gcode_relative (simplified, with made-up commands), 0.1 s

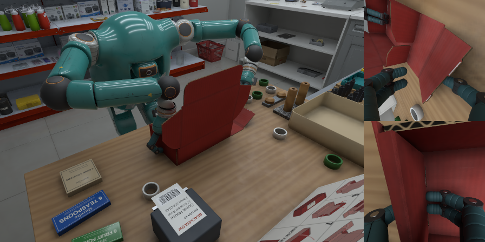R 512 -149 802, 2 -14 -99, -1 99 -14, 5, tips 0 -13 127, 12 10 128, -12 10 128. L 509 211 850, 33 -63 -71, -33 62 -71, 59, tips 0 39 137, 12 -38 139, -12 -38 138. Base. Camera 1023 -424 1335, -67 47 -58, 58 82 -2

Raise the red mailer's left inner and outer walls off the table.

T1 G91 G1 X0.0 Y0.0 Z0.0 A0.0 B0.0 C0.0 S0.0
T2 G91 G1 X0.4 Y-9.5 Z0.6 A-0.1 B-0.4 C-1.4 S59.2
